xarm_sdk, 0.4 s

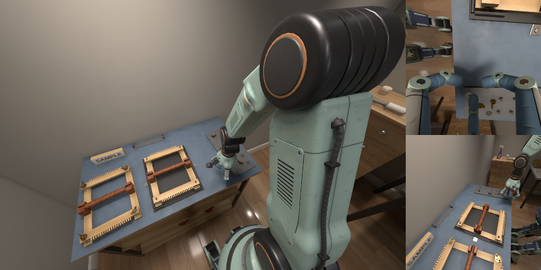R 307 -58 80, -1 1 -100, 90 -45 -1, 33, tips 0 -28 134, 20 11 132, -20 12 132. Base. Camera 44 177 710, 61 -28 -74, -42 -91 0
arm.set_servo_cartesian([307.1, -58.2, 80.4, -179.3, -0.3, 63.6])
arm.set_gripper_position(200)
arm.move_thumb(0.0, -28.2, 134.1)
arm.move_index(19.8, 11.4, 132.1)
arm.move_middle(-19.8, 11.8, 132.3)
base.move(0.0, 0.0, 0.0)

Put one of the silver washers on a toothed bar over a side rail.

arm.set_servo_cartesian([301.4, -112.0, 74.4, -179.8, -0.1, 58.1])
arm.set_gripper_position(196)
arm.move_thumb(0.0, -24.1, 132.6)
arm.move_index(20.6, 12.2, 132.8)
arm.move_middle(-21.3, 11.6, 133.1)
base.move(0.0, 0.1, 0.0)
